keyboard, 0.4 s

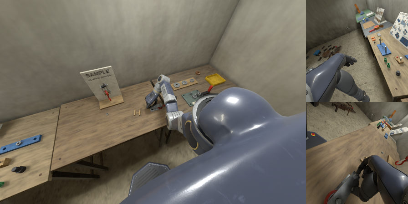R -9 680 467, 0 100 0, -81 0 -59, 6, tips 18 31 106, 18 61 108, 7 44 71, -10 40 63, -21 39 57. L -568 292 -110, -21 97 15, 82 9 57, 96, tips 15 12 123, 21 -106 124, 4 -106 125, -13 -107 122, -28 -104 102. Base. Head -36 53. Camera 1543, 0 80 60, 100 0 0

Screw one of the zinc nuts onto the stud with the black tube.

R> d2 w1 e47 x6 middle 0 0 -4 ring 0 1 -3 little -1 1 -3
